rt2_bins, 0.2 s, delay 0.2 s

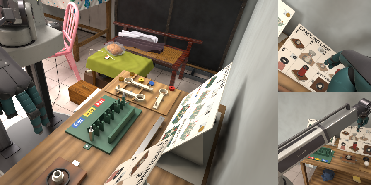R 684 -344 352, 0 0 -100, 100 -1 0, 93, tips 15 -10 122, 24 103 119, 6 105 123, -9 32 79, -19 32 71. Base. Camera 1022 -488 658, -39 69 -61, 83 55 9

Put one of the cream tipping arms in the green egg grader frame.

0 122 164 110 128 128 102 48 128 134 128 128 123 130 128 123 128 128 128 128 128 128 128 128 128 128
